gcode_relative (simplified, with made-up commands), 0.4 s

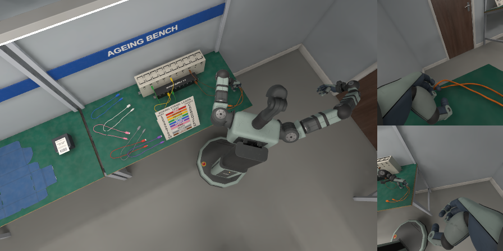R 447 -432 1146, -53 60 -60, 82 18 -54, 10, tips 14 23 91, 14 55 91, 6 37 62, -8 34 56. L 512 72 838, -30 -34 -89, -75 66 0, 10, tips 14 -24 90, 14 -56 91, 5 -36 63, -8 -33 56. Base. Camera -414 322 2523, 30 4 -95, 22 -97 2

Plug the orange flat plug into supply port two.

T1 G91 G1 X0.0 Y0.0 Z0.0 A0.0 B0.0 C0.0 S10.0
T2 G91 G1 X1.4 Y-0.5 Z1.8 A0.0 B0.0 C0.0 S10.8
T2 M100 (thumb) 0.0 1.5 0.0
T2 M100 (index) -0.4 -1.1 -0.1
